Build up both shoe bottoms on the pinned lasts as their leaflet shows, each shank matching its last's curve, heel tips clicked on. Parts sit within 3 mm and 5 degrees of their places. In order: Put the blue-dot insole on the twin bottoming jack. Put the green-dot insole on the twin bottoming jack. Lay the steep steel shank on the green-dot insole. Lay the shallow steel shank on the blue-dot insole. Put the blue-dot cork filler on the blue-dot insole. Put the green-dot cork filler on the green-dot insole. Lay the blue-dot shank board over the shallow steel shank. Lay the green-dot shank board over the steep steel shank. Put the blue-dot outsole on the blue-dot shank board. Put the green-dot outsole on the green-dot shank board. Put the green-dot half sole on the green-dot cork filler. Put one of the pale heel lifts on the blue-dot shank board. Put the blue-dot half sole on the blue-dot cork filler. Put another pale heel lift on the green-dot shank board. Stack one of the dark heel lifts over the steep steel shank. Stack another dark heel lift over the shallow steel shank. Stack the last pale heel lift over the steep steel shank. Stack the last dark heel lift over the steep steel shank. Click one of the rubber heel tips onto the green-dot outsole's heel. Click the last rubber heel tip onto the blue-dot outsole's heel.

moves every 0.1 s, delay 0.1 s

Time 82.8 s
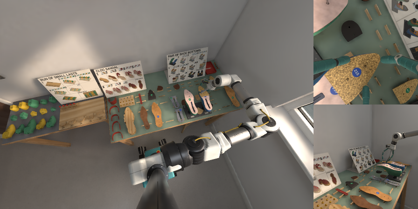C566 R606735391491594534572482568072t500458699i535520699m463522700e634647282

Rt500499500i502501500m500499500
Rt500495500i505503500m496501500
Rt500493500i507504500m494503500
Rt500493500i506504500m494503500
Rt500497500i503502500
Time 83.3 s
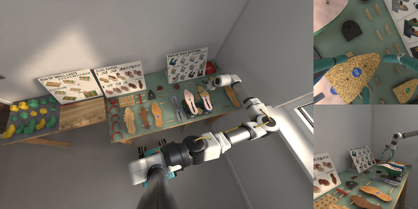C566 R606735391491594534572482568085t500451699i542524699m458525700e634647281

R499496499
R499486499
R498476501
R496475511
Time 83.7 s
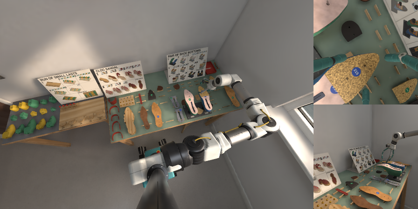C566 R606731391491594534572482568087t500450699i543525699m457525700e634647281

R493481522
R490488532
R490492533
R493494523
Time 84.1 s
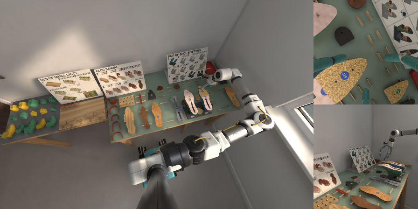C566 R603726401491594534572483568087t500450699i543525699m457525700e631652289

hold
hold
hold
hold
